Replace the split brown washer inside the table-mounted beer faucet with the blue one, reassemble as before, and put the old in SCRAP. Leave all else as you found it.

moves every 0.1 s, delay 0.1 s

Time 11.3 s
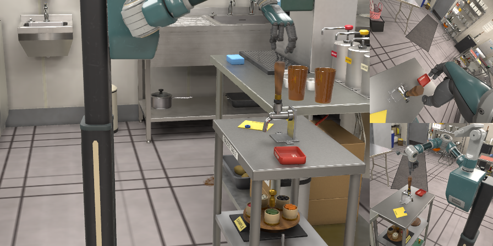C516 R580575734500600500545500411055t515511624i524581626m506581625r490540567l479539559e544512677

R499508504500558500500t500502500i500499500m500499500r500500499l500501500e501500538
R499509504500557500500l500500501e504509529
R498508504500557499500r500500501e507515518
R497509503500557500500e509520508
R498509503500557500500e509521499
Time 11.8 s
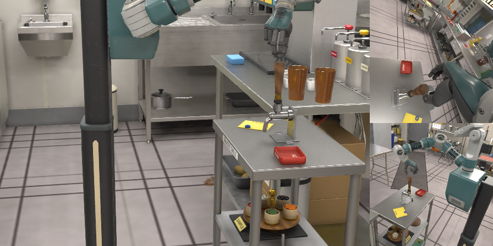C516 R580580736501600500446501416050t515515624i524579626m506580625r490540566l479539560e545511695

R498509502500557499500e509521488
R498509501500557499500
R498509501501557500500
R498508501501557500500
R498508500500557499500
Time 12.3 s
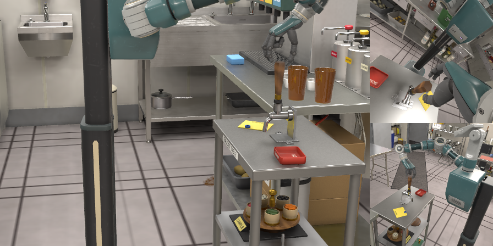C516 R580585736500600500401500513050t515514624i524579626m506580625r490540566l479539560e548519683

R498507500500557499500e490493455
R497506501500557499500e485488455
R497506501501555499500e483491454
R497505501501550499500e483494458
R498504501501540499500e485494469
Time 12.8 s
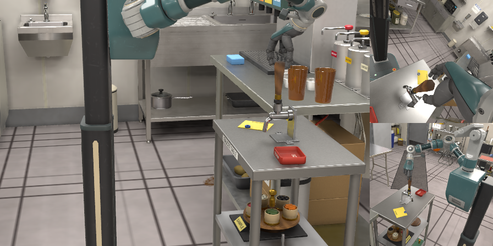C516 R580589736500600499456500590050t515514624i524579626m506580625r490540566l479539560e540515661

R498503502500527499500e490498480
R498502502500515499500
R498501502500507499500
hold
hold
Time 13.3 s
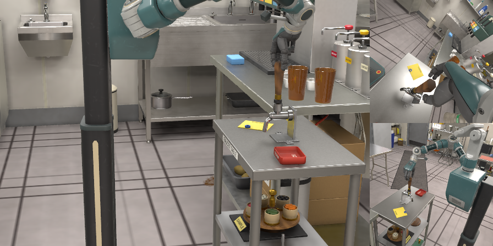C516 R580590736501600500483500599050t515514624i524579626m506580625r490540566l479539560e536513656

hold
hold
hold
R498499502
R497499502
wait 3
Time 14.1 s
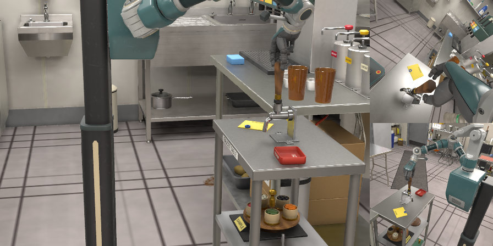C516 R579589736501600500483501598050t515514624i524579626m506580625r490540566l479539560e536513656

R499500501500499501500t500505500i500495500m500495500
R500500502500498501500t500511500i500490500m500490500
R500500502500497500500t500512500i500487500m500488500
R499500502500497500500t500511500i500487500m500488500
R498500501500497500500t500507500i500488500m500488500
R498500501500497500500t500506499i499496499m500499499r500500499l500500499
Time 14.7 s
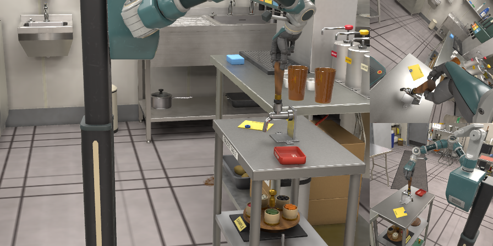C516 R579590737500600500479500598029t515523625i524567626m506567626r490540566l479539560e537514657

R499500500500495500500t502520494i498491496m500494496r500500498l501500498
R499500500500493500500t503533487i497486494m500489493r500500497l501500497
R499499501500488500500t502526491i498487495m500490495r500500497
R499499502500481500500t501522493i498487496m500491496r500500497l501500497
R499498503500468500500t501522493i498487496m500490496r500500497
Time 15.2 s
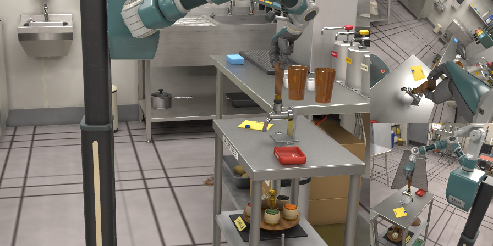C516 R579590736500600500468500595026t516527624i524567626m506567625r490540563l479539557e539516658

R500498503501455500500t500526491i498486496m499488496r500500497l501501498
R500498503501446500500t499529489i498486496m499486495r500500497l500500498
R500498502500443500500t495530488i498486495m500486494l500500498
R500498503500442500500t493529488i498485495r500501497l500500498
R500498503500441500500t492528488l500501498
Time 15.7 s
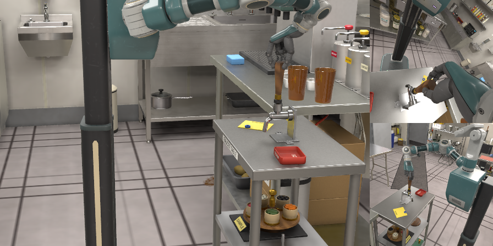C516 R579590736500600500407500536023t522528624i524565625m505566625r490539559l479539554e549526678

R499498503500441500500e504500544
R498498504500441500500
R498498504500441500500i497486495r499501499l500501499
R497498504500441500500
R497498503500442500500e496487510
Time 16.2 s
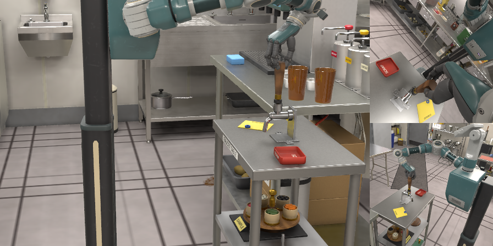C516 R580590736500600501422500437023t517528623i524564625m506568625r490541557l479541552e550524693

R496498503500442500500t497528489r500502499l500501499
R496498502500441500500
R496498501500441500500e494482486
R496498501500441500500e493482479
R496498500500441500500e493485472
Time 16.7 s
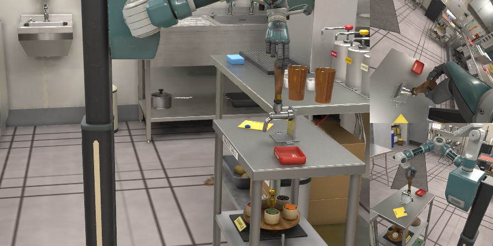C516 R580590737500600500514500401023t516528624i524564625m506568625r490543556l478542550e547515689

R496498499500442500500e492489464
R496498499500442500500e491492458
R496499498500441500500e489497451
R497499498500441501500e487502446
R497499497501442501500
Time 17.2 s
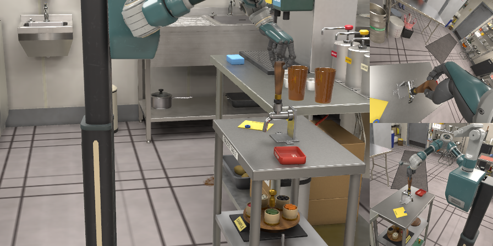C516 R580590738500600500588500452023t516528624i524564625m506568625r490543556l478542550e543511673

R498499497501443501500
R498499497501447500500e483513454
R499499497501453500500t497529489i498488496e484506467
R499499498501462500500
R500499498500479500500
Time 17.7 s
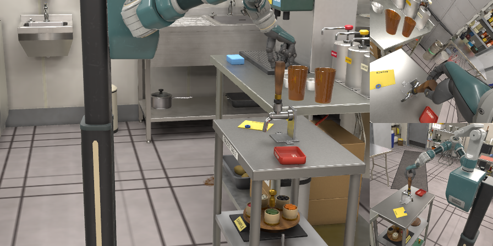C516 R579589737499600500586501550023t516528624i525564625m506568625r490543556l478542550e533516648

R501499498500493500500
Rt498528489m499483493
hold
Rt498518494i498493498m500489496
R502499498500502500500t500503500i500499500m500498500
R503499498500504500500t500499500i500501500m500501500
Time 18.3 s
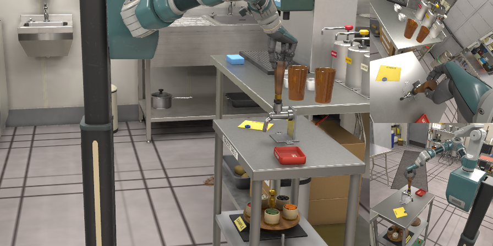C516 R579589737500600500580500561023t515528624i525564625m506569625r490543556l478542550e532517647

R502499498500505499500t500499500i500502500m500502500
R501499499500505499500t499499500i500501500m500502500
R500499500500506500500t499499499i499501499m500503500e500495504
R499499501499508500500t499493499i499506499m500507500r500499502l500499502
R499499501499511500500t499489500i499510500m500509501r500499504l500499503
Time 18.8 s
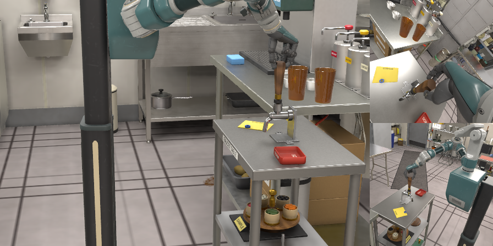C516 R580589736500600501585500553032t516523624i526569625m506572625r490543556l478542550e533515649

R498500501500520500500i498510500m500506500r500497505l501498506e507503509
R498500501500537500500t500496500i499505500m500501500r500499506l501499503e513503520
R498500502499552499500i499501500m500499500
R499499503499558499500t500502500r500500504l500500502
R499499503499559499500r500500502
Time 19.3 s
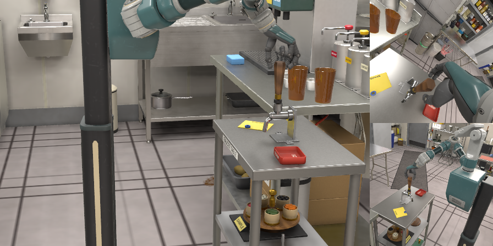C516 R580589736500600501600500495049t515515624i524579625m506578625r490541563l479540555e540514662

R499499501499559500500r500500502e513494555
R499499500499558500500i500499500l500500502
R499499501499558499500r500500501e508502547
R499499501499559500500
R499499502499559500500
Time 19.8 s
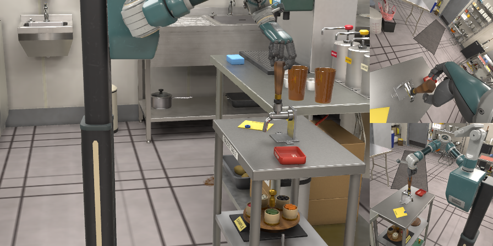C516 R580589736500600501555501417047t515516624i524578625m506578625r490541565l478540558e546513682

R499499502499558500500l501499501
R498500501499558500500
R498500501500558500500
R499500501500558499500e505516504
R499500500499558499500
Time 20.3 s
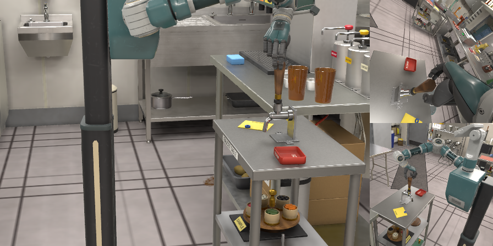C516 R579589737500600500455500411047t515516624i524578625m506578625r490540566l479539560e550522694

R499500500499558500500
R499499500500558500500
R498499500500558499500e500502470
R498500500500558499500
R497500501500558499500
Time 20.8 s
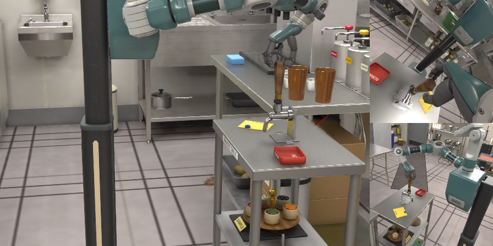C516 R580589737500600500400500494047t515516624i524578625m506578625r490540566l479539560e550526685

R497500501500558499500
R498499501500558499500
R498499501500558499500
R497500501500559499500
R497500501501550499500
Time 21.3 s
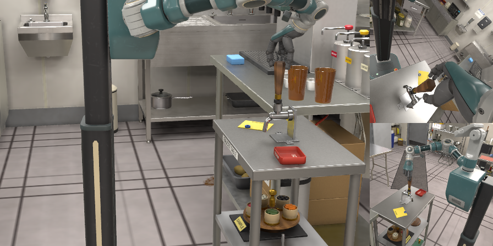C516 R580589736499600499454500589047t515516624i524578625m506578625r490540566l479539560e540519658

R497499501501528499500
hold
hold
hold
hold
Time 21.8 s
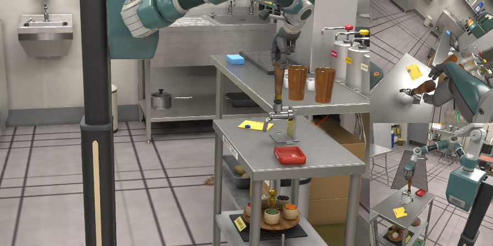C516 R580589737500600500488500599047t515516624i524578625m506578625r490540566l479539560e536516654

hold
hold
R498500501
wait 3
R499499501500499500500t500504500i500496500m500495500
R499499501500497500500t500510500i500490500m500490500
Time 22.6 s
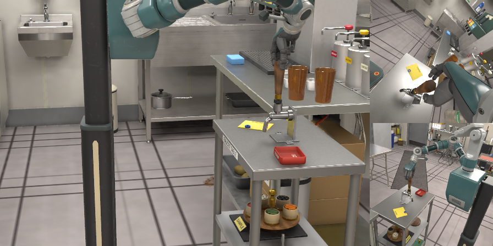C516 R579589736500600500487500599047t515516624i524578625m506578625r490540566l479539560e536516653

R499500501500495500500t500511500i500489500m500488500
R499500501500493500500t500501500i500501500m500499500
R499499501500488500500t500504499i500501500m500499499r500500499l500500499
R499499502500481500500t500509498i499498499m500497498r500500497l500500497
R499500502500466500500t501513497i499494499m500494498l501500497
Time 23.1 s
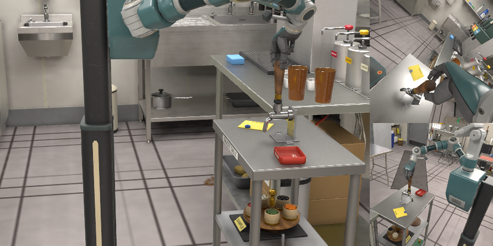C516 R579589736500600500473500596033t516523624i524572625m506569625r490540565l479539559e539519656

R500499502500451500500r500500497
R500499502500443500500t500513497i500495499m500493498r500500497l501501497
R499499503500441500500
R499499502500441500500r500500497e513508552
R499499502500441500500t498512497r500500497l500500498
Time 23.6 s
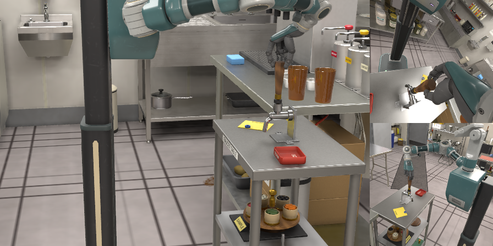C516 R580589736500600500412500548028t517526624i524568625m507569625r490540561l479540555e548527671

R499498502499441500500l500500498
R498499502499441500500
R498499501499441500500r500501498l500501498
R498498501500441500500e496483523
R498499501500441500500e492474515
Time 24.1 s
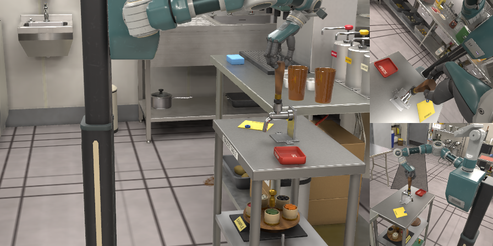C516 R580589736500600501414500448028t516526624i524568625m507569625r491540558l479540552e551527690

R498499500499441500500r499501499l500501499
R498499500499441500500
R499499500500442500500
R499499499500442500500r500502499e493482480
R499499499500441500500
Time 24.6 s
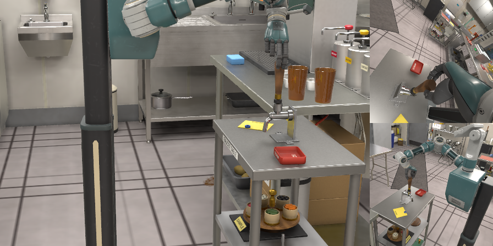C516 R580589737500600501512501401028t516525624i524568625m507568625r490542556l478542551e547514689

R499499499500441500500
R499500499500441500500
R499500499501442500500e491503449
R499500498501442500500
R499500498501441500500
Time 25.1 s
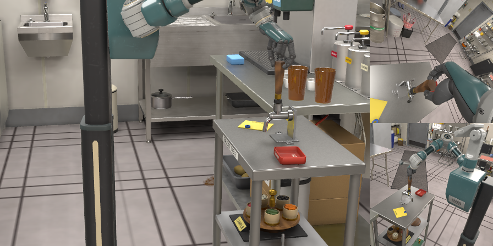C516 R579589737499600500592500461028t516525624i524567624m507568625r490543556l478542551e541512667

R499500499501442500500
R499500499501447500500e483513454
R499500499501452500500
R500500500501462500500
R500500500501480500500
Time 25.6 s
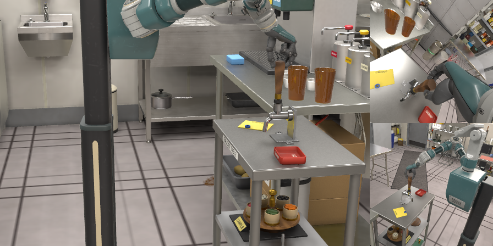C516 R579589736500600499589500545028t517525624i524568624m507568625r490543556l478542551e534517649

hold
hold
R500500500500502500500t498510498i499497500m500495499
R500500500500503500500t499504500i500499500m500498500
R500500500500504500500t500499500i500501500m500501500
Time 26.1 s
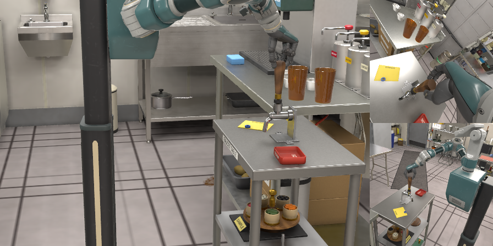C516 R579589736500600500581500559028t517525624i524568625m507568625r490543556l478542551e533519646

R500500500500504500500t500499500
R500500500500506500500t500498500i500502500m500502500
R499499501500508500500t500498500i500502500m500503500
R499499501500511500500t499495500i500505500m500506500r500499501l500500501
R499499502500516500500t499493500i499508500m500507500r500498504l500499503
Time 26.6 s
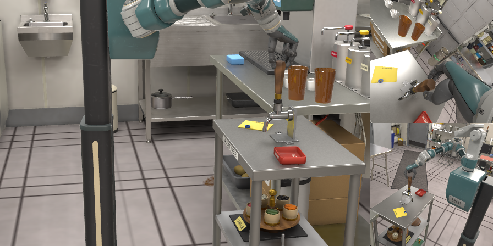C516 R580589736500600500586500551034t517522624i524571625m507571625r490543556l478542551e534518648

R498500502500532500500t499495500i499506500l501497504
R498500502500548500500t499497500i500503500r500498506l500499504
R499499502499556499500t499499500r500500504l500499503
R499499502499558499500r500500503l500500502
R499499502499559499500r500500502l500500502
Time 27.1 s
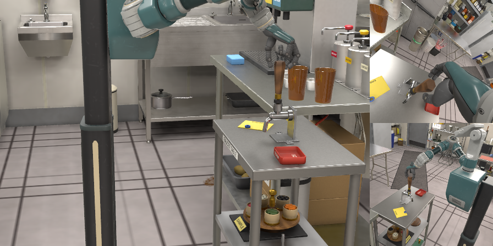C516 R580589736500600501598500481047t516516624i524578625m507577625r490541562l478540556e542514666

R499500501499559500500r500500502
R499500501499559500500r500500502l501500502e511506547
R498500501499559500500r500500502l501500502
R498499501499559500500
R499499501499558500500l500500501e509522526
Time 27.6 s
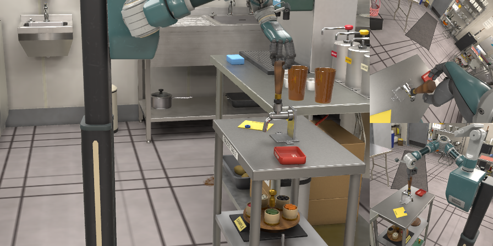C516 R580589736500600501532500405047t515516624i524578625m507577625r490541565l479539558e548518687

R499500501499558500500
R499501501500558500500
R499500501500558499500
R498499501499558499500
R498499501499558499500e502510491
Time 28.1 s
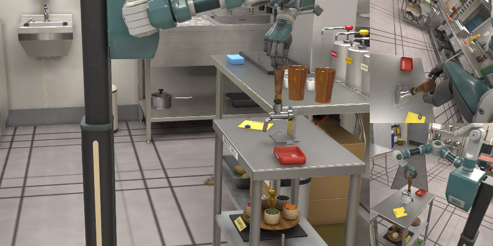C516 R580589737500600500434500425047t515516624i524578625m507577625r490541566l478539559e551528692

R498500500500558499500
R499500500500558499500
R498500500500558500500
R498500500500558500500
R498500500500558499500e489495451
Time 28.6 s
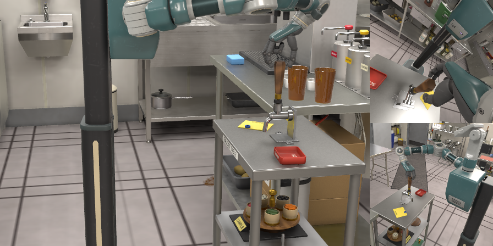C516 R580589737499600499402500519047t515516624i524578625m507577625r490541566l479539559e550530676

R498499501500559499500
R497499501500559499500
R497500501500558499500
R497500501500554498500e476476464
R498500502501535498500
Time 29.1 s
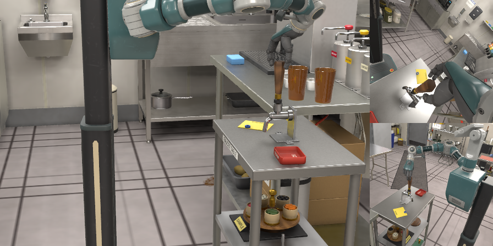C516 R580589736499600499458500591047t515516624i524578625m507577625r490541566l479539559e541525657

R498499502501514499500
hold
hold
hold
hold
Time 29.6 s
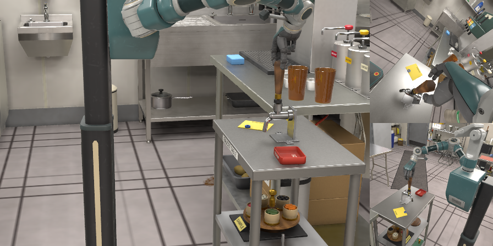C516 R580589737499600500488500599047t515516624i524578625m507577625r490541566l479539559e537520652

R498499501500498499500t500506500i500495500m500495500
R498500501500497499500t500511500i500489500m500489500
R499500501499495500500t500512500i500489500m500488500
R499500501499493500500t500501500i499500500m499500500
R499500502500488500500t500504499i499502500m499502499r500500499l500500499
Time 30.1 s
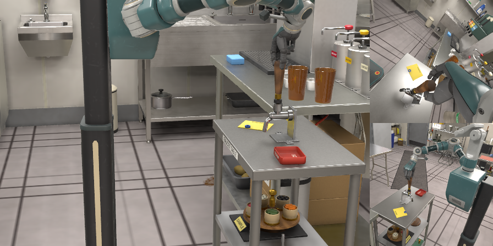C516 R579589736500600500484500599031t516523625i524569625m507569625r490541566l479539559e537520652

R499500502500481500500t499507498i499501500m500500499r500500497l501500497
R499499501500465500500t500507498i500499499m500499499
R499499502500451500500t500507498m500498499r500500497
R499500502500443501500t501506499i500498500m500497499r500500497l500500498
R498499502500441501500t500507499m500496499l500500498
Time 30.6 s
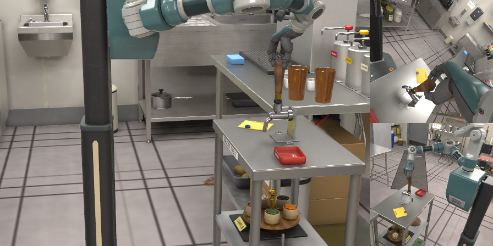C516 R580589736501600500439501580030t516525623i523570624m506570625r490541563l479539556e544526661

R498498501500441500500t500508499i499496500m500496499r500500497l500501498e514506553
R498499500500441500500r500500497l501501498
R498499500499441500500t500511498i500493499m500493499l500501498
R499499500499442500500t500509498r500501497l500501498e502495539
R499499500499442500500t501507499i500495499m500495499e497484532
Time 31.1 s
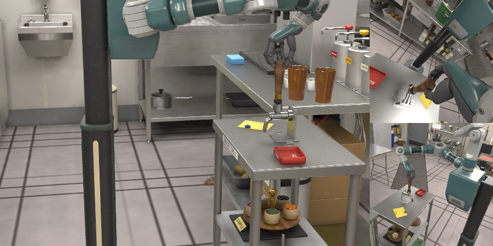C516 R580589737500600501403501477028t515527624i523569625m506569625r491541558l479541553e551529688

R499499500499442500500l500501498e493475526
R500499500499442500500t502509498i499495499m500494498r499501499e492474518
R500499499500442501500t502508498m500495498
R500500499500442501500t502510498m501494498r499502499
R500500499500442500500t503511497i499494498e493482487
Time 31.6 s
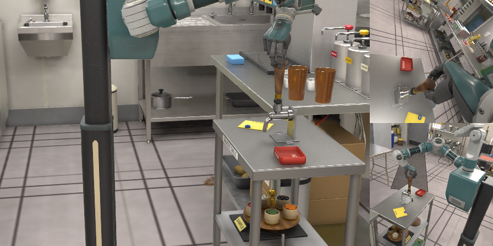C516 R579589737500600500471500404028t515526624i523568625m505568625r490542556l478542551e548518693

R500500499500442500500t503513497
R500500499500441500500m500494498
R501500500501441501500i500496499
R500500500501442501500
R500500500501442500500
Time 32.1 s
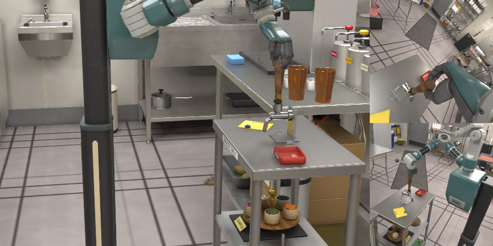C516 R579589736500600500569500427027t515525624i523567625m506567625r490543556l478542550e543511678

R500500501501442500500
R500500501501442501500
R499500501501442501500
R499500501501446500500
R498500502502452500500e486515463
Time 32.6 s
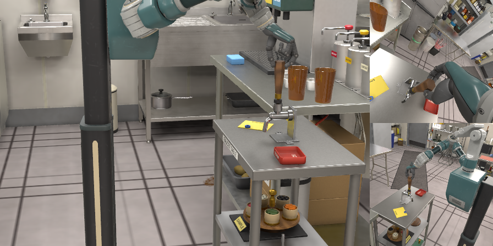C516 R580589736499600499599501512027t517525624i524568625m506567624r490543556l478542550e537514656

R498500502502463501500
R498500502502480501500
Rt500512497i499494499
R498500502
R498500502500500500500
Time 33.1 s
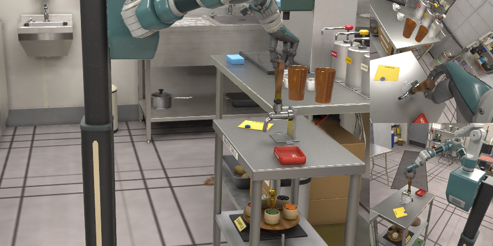C516 R580589736500600500580500560027t517526624i524569625m506567624r490543556l478542550e533519646

Rt500507498i499497499m500498499
R498500502500502500500t500501500i500499500m500499500
R498500502500503500500t500499500i500501500m500501500
R498500502500504500500t501499500i500502500m500501500
R498500502500505500500t501498500i500503500m500502500
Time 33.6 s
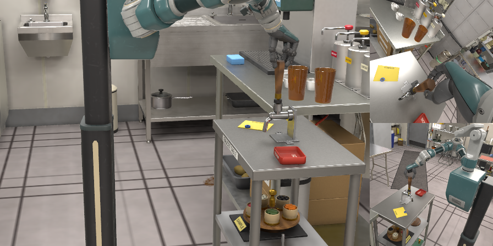C516 R580589736500600500582500558030t516525624i524569625m506568625r490543556l478542550e533518647

R499499502500506500500t501498500i500503500m500503500
R499499501500508499500t500492500i500507500m500508500r500499502l500499501
R499499501500511499500m501509500r500498506l501498505
R499500501499522500500t499494500m501506500r500499504l500498504
R499500501499539500500r500497504l501499506
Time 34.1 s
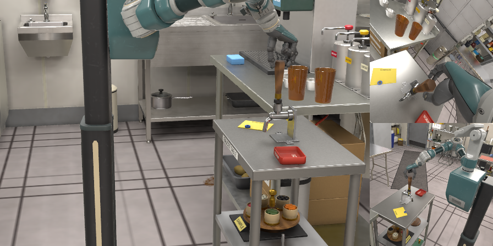C516 R579589736500600500590500544045t516517624i524577625m506577625r490542559l478540553e534517650

R499500502499552500500r500498504l500499504
R499499502500558499500l501500504
R499499501499559499500
R499499500499559499500r500500502
R499499501499559499500l500500501e512502550
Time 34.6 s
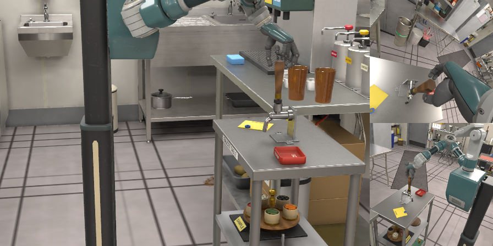C516 R580589736500600500589500454048t516515624i524578625m507578625r490540564l479539559e544514673

R499500501499559500500r500501502
R499500501499559500500
R499500502499558500500
R499499501500558500500
R498500501500558500500
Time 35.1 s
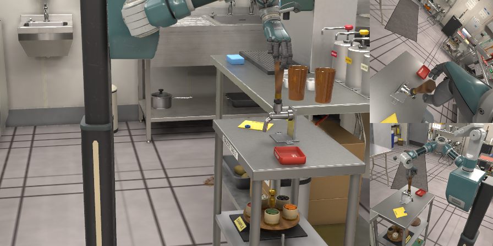C516 R580589737500600500504500400048t516515624i524578625m507578625r490540566l478539560e549520691

R499500501500558499500
R499500501499558499500
R499499501500558499500
R498500500500558500500
R498500500500558500500
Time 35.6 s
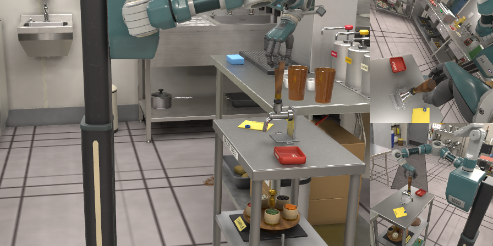C516 R580589737500600500421500438048t516515624i524578625m507578625r490540566l478539560e551527692

R498500499500558499500
R498499500500558499500
R498499500500558499500e492497455
R498500501500559499500
R498500501500559499500
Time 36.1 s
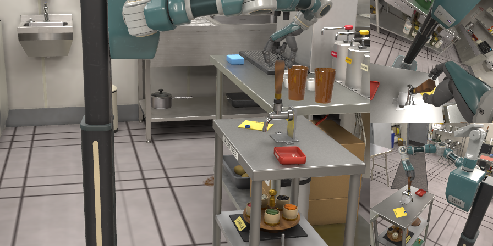C516 R580589736500600499411500546048t516515624i524578625m507578625r490540566l478539560e547528669

R497500501500558499500
R497499501500558499500e476479458
R497499502501548499500
R498499502501526499500
hold
